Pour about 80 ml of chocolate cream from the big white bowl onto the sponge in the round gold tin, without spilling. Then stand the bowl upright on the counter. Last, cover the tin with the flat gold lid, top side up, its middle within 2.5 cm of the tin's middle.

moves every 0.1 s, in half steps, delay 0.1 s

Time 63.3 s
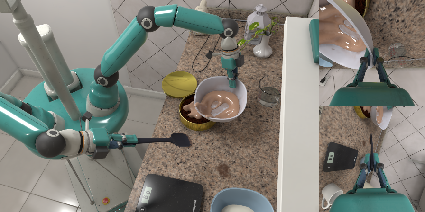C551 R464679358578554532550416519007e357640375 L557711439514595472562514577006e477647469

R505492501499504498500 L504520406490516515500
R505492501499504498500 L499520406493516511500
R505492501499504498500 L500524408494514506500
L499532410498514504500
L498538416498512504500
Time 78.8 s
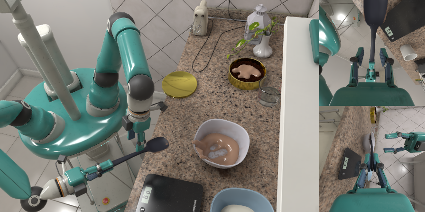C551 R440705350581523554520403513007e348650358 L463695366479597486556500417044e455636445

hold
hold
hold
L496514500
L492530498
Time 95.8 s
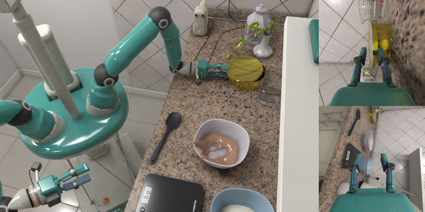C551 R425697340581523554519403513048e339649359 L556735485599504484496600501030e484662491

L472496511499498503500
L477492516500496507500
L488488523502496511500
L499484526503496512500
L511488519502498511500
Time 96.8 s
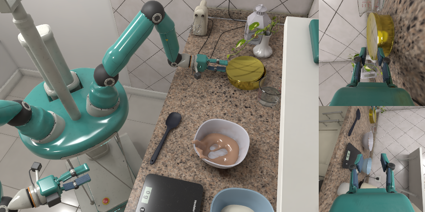C551 R425697340581523554519403513048e339649359 L555732490598514488486599502030e478655491

L517498497
L515498498
hold
hold
hold
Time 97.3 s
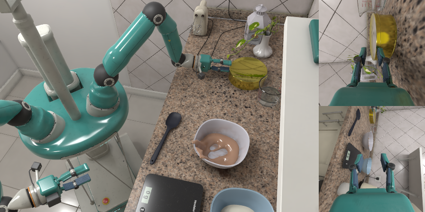C551 R425697340581523554519403513048e339649359 L559733490598514488486599502030e480656490

hold
hold
hold
hold
hold
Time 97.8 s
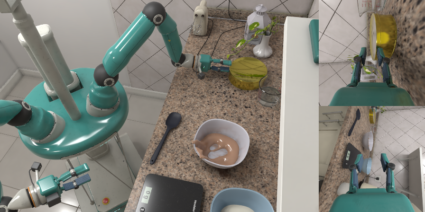C551 R425697340581523554519403513048e339649359 L559732490598514488486599502030e480656490

hold
hold
hold
hold
hold
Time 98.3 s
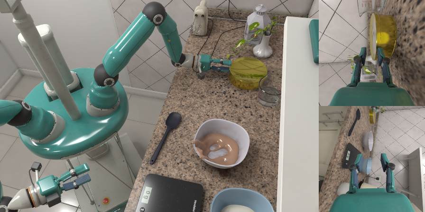C551 R425697340581523554519403513048e339649359 L559732490598514488486599502030e480656490

hold
hold
hold
L483494503500500500540
L463486503499502503500
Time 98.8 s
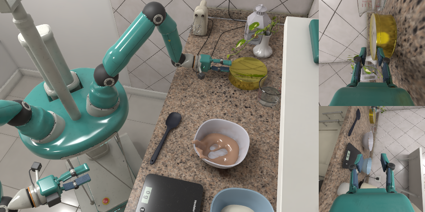C551 R425697340581523554519403513048e339649359 L559732490598514488486599502030e480656490

L450462497500506504500
L445436488502512508500
L446424482502514511500
L452424481502514511500
L466440485502512508500
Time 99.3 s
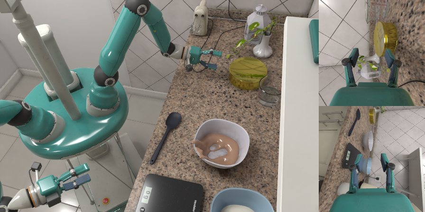C551 R425697340581523554519403513048e339649359 L545719487596520480480598504070e465643487

L478460490501508506500
L489480497
L497492499500502500500
L500498500500502500500
hold
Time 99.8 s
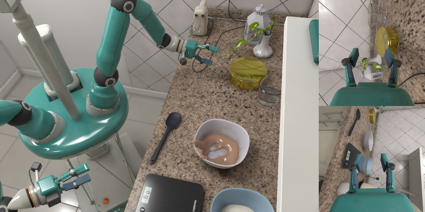C551 R425697340581523554519403513048e339649359 L540712485594524475477597506070e454635482

L501498502
hold
hold
hold
hold
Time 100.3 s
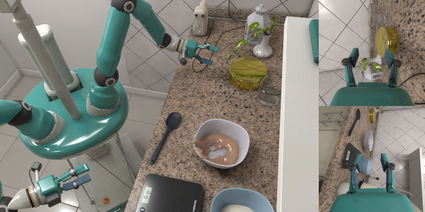C551 R425697340581523554519403513048e339649359 L541712485594524475477597506070e454635482

hold
hold
hold
hold
hold
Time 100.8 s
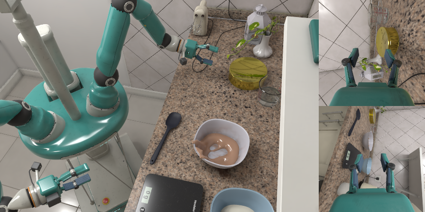C551 R425697340581523554519403513048e339649359 L541712485594524475477597506070e454635482

hold
hold
hold
hold
hold
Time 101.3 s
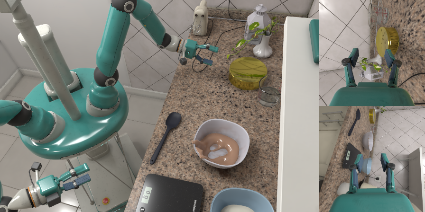C551 R425697340581523554519403513048e339649359 L541712485594524475477597506070e454635482

done
